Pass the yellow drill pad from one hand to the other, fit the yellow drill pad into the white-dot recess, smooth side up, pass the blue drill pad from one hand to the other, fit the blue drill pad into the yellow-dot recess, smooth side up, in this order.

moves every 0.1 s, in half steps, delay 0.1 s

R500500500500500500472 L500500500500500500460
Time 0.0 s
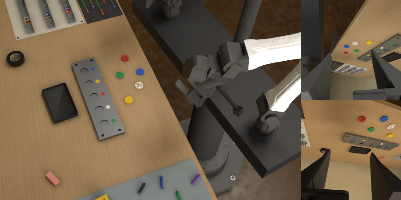C556 R498757527451578460555492417075 L542763432462582543439512422075

R496504489500498500500 L494500499500504504460
R490510471499492502500 L484502501498510513460
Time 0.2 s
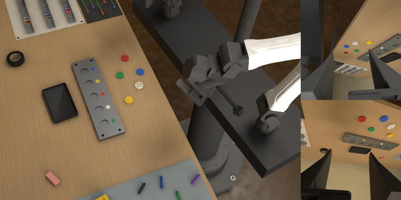C556 R498757527451578460555492417048 L542763432462582543438512422043

R482518438498484504500 L468502502496520527479
R475526405496474505500 L453506500494530539500
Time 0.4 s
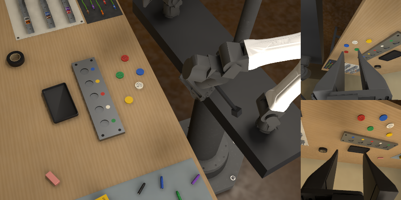C556 R497758522452577458558492419047 L539763432459580543434507425022

R476534381495464506500 L442510501490540548500
R478540371493454510500 L433514501486544556500
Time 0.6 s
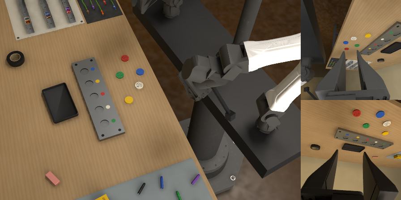C556 R495760513455575452566492425047 L535764432454576546426496432022

R483546371492450512500 L428520501483546558500
R484554379492452512500 L428524501483546558500
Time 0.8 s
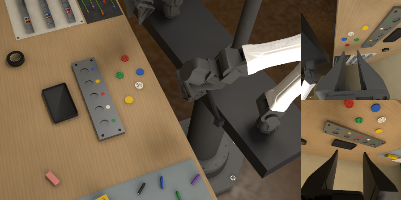C556 R493763502459572444576492435047 L528766432447570549420479443022

R487560385493452510500 L428524502481544557500
R493562392490452511500 L428526502478544558500
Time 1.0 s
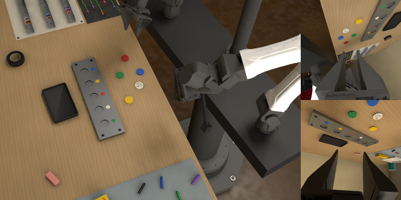C556 R491768491464569437584494446047 L522767432442563552419462456022

R497566401490454511500 L429524503476542559500
R502572410490454511500 L432522502474540563500
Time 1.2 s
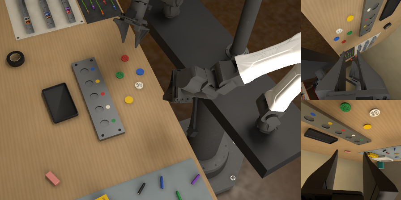C556 R490772482471565430590495458047 L516769432438556555422445470022

R506578419491456509500 L432518502471538564500
R512580426494458508500 L429520503470538566500
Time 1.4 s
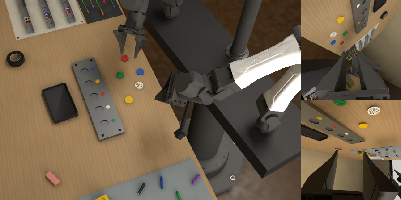C556 R490778475478562425595497470047 L509770432434549557432428484022

R511574432496468507500 L431520504469536563500
R504566437501478507500 L437520502470532561500
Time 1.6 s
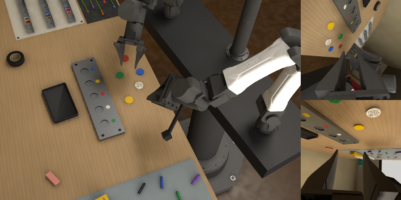C556 R491784468484560422598499480047 L503771432432541560447416498022

R499556448505488504500 L448516501475526552500
R497540461506492501500 L460510500480520541500
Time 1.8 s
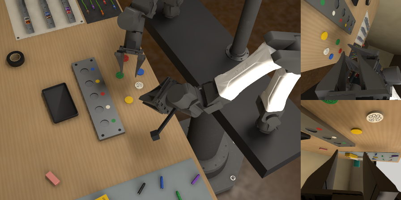C556 R491790464486561422599500483047 L497772432430535563462408509022

R493520472504496500500 L475506501488512525500
hold
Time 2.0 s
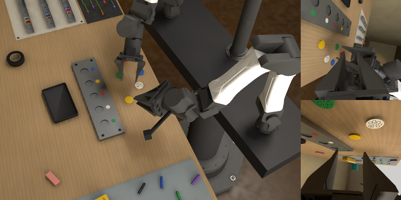C556 R491793462488563423599500484047 L495772432430531564472405515022

R497502488 L494504499498504504500
hold
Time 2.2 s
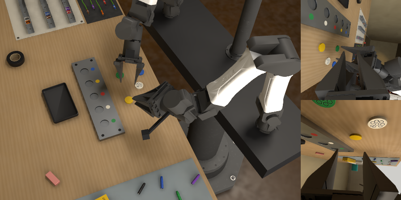C556 R490793462488563423599500484047 L494772432430531564473405516022

L496500500499502502500
R500502487499500502500 L496498500
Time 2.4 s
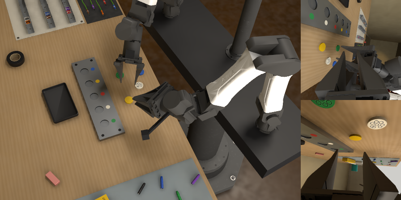C556 R490793462488563423599500484047 L494773432430531564473405516022

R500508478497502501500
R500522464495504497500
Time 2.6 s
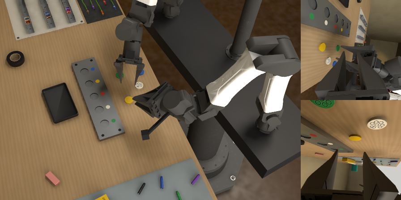C556 R491794461488563423599500484047 L494773432430531564473405516022

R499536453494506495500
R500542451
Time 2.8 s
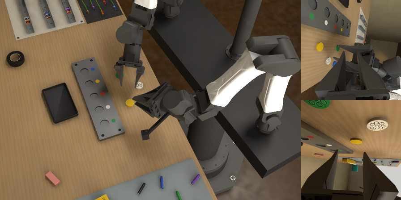C556 R491797458488562423598498483047 L494773432430531564473405516022

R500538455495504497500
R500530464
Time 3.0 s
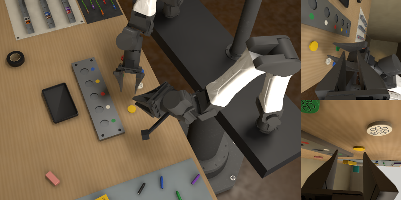C556 R491801454487561422598497482047 L494773432430531564473405516022

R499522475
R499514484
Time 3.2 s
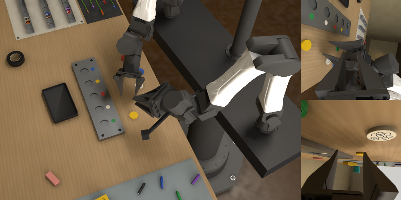C556 R491803452487561422598497481047 L494773432430531564473405516022

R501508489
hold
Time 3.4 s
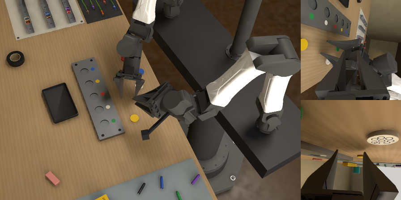C556 R491804452487561422598497481047 L494773432430531564473405516022

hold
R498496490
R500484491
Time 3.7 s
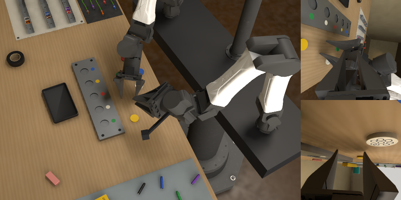C556 R491804452487561422598497481047 L494773432430531564473405516022

R500472496
R500464513502500501500
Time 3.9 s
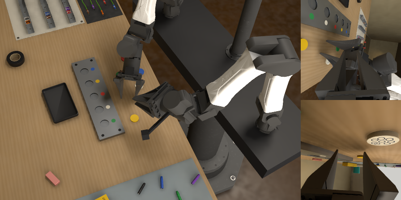C556 R491803452487561422598497481047 L494773432430531564473405516022

R498456530503500504500
R500454545502498505500
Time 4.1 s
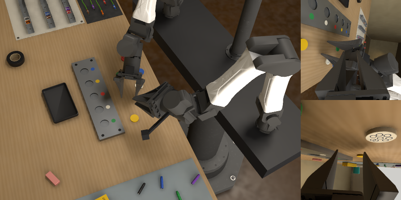C556 R491801453487562423598497481047 L494773432430531564473405516022

R502462559505498504500
R504478560505498503500
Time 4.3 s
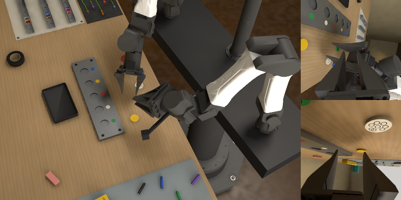C556 R491796456487562422598499482047 L494773432430531564473405516022

R505488549506498501500
R505496531
